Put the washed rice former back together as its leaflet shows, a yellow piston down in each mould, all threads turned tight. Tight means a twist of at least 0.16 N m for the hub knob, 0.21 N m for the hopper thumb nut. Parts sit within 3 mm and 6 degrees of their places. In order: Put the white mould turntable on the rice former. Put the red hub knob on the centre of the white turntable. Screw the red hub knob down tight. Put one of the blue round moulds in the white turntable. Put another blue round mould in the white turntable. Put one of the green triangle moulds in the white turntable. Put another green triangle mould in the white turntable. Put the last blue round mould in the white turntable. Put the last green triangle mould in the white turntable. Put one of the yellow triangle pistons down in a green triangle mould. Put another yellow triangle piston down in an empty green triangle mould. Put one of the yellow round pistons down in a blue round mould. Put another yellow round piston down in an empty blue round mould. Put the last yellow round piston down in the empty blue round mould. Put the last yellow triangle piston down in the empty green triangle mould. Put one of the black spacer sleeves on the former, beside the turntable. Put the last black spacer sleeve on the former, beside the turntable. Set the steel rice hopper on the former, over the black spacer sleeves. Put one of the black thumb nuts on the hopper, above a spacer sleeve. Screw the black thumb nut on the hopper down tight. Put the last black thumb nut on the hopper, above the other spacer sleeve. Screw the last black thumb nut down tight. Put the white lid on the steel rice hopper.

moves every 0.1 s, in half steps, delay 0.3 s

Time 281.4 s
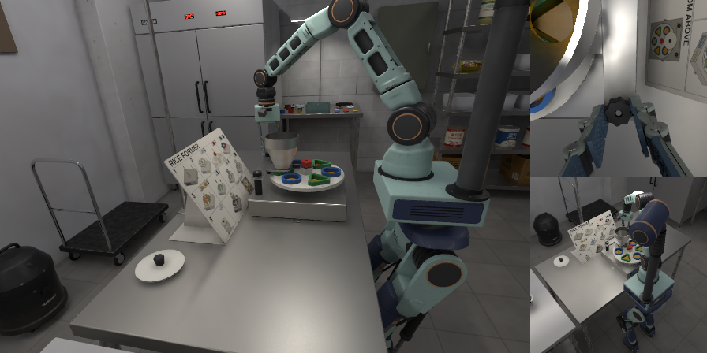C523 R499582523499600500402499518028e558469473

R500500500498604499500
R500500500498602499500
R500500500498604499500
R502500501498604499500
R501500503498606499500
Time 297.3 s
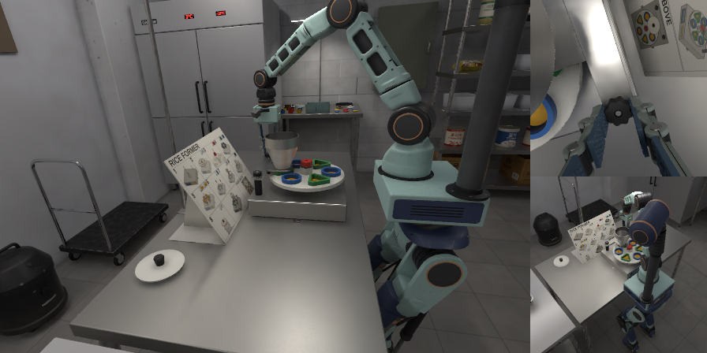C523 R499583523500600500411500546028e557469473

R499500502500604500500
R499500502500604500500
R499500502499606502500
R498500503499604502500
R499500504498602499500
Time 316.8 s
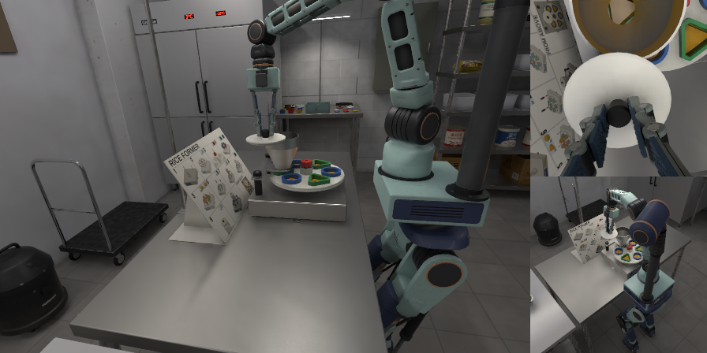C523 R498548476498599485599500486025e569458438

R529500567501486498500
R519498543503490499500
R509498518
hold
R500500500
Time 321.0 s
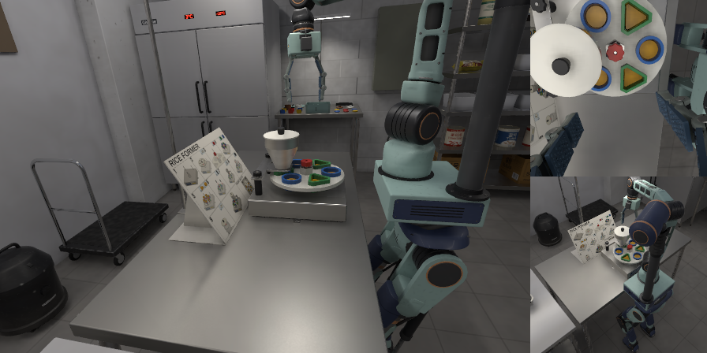C523 R529526483501599486600499502089e607455453

hold
hold
hold
hold
hold
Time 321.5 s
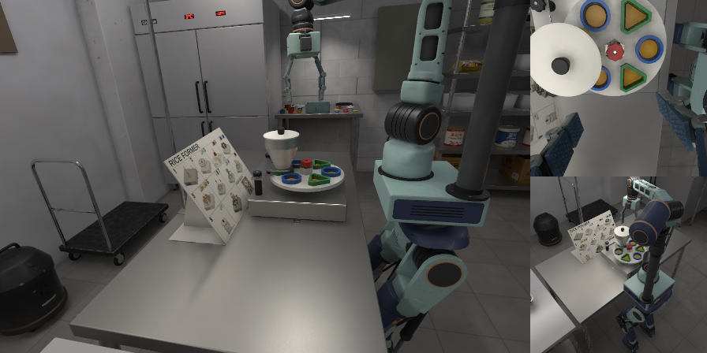C523 R529526483501599485600499502089e607455453

hold
hold
hold
hold
hold
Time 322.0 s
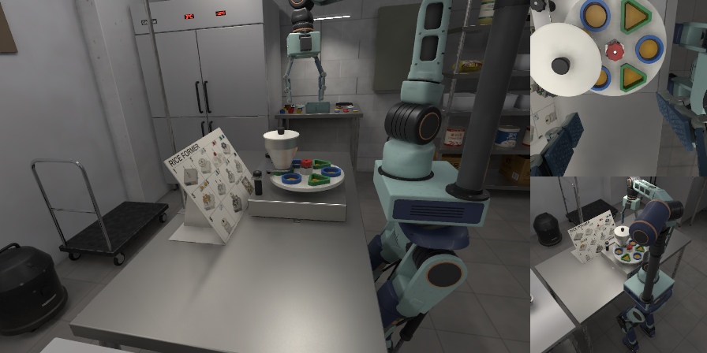C523 R529526483501599485600499502089e607455453

done
